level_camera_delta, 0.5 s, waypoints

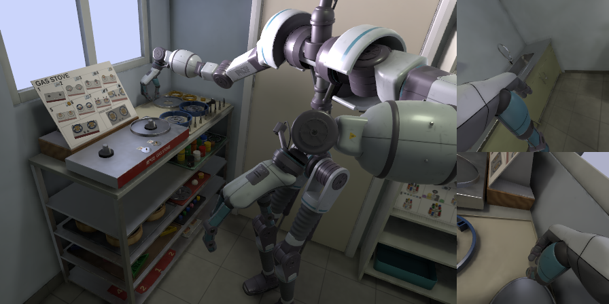R -410 675 1780, 17 98 7, -87 18 -45, 15, tips 21 40 153, 30 75 155, 6 76 154. L 61 462 477, 0 100 0, 91 0 42, 119, tips 22 14 152, 30 -130 154, 6 -130 154. Base. Camera 755, 4 50 86, 100 -7 0

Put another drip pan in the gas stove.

R497524539502482500499t500500500i500500500m500500500 L500500500 B500500500
